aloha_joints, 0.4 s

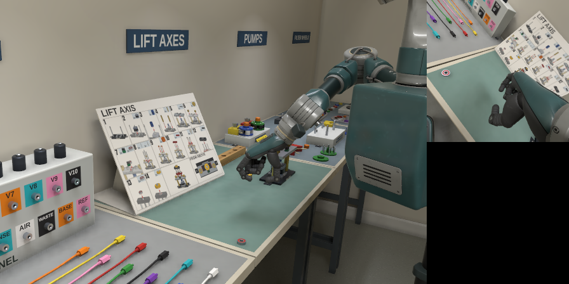R joints 104 22 -110 131 -127 57 -102, 370 103 97, -2 0 -100, 70 72 -1, 20, tips 17 22 107, 17 71 108, 6 43 74, -10 41 66, -21 39 59. Torso joints 689. Base. Camera -406 837 504, 77 -57 -27, -58 -81 5
[1.813, 0.386, -1.920, 2.282, -2.221, 0.990, -1.779, 0.21, 0.017, 0.022, 0.107, 0.017, 0.071, 0.108, 0.006, 0.043, 0.074, -0.010, 0.041, 0.066, -0.021, 0.039, 0.059, 0.689, 0.000, 0.000, 0.000]

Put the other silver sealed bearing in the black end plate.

[1.682, 0.106, -1.914, 2.210, -2.358, 1.090, -1.655, 0.21, 0.017, 0.022, 0.107, 0.017, 0.071, 0.108, 0.006, 0.043, 0.075, -0.010, 0.041, 0.066, -0.022, 0.039, 0.060, 0.689, 0.000, 0.000, 0.000]
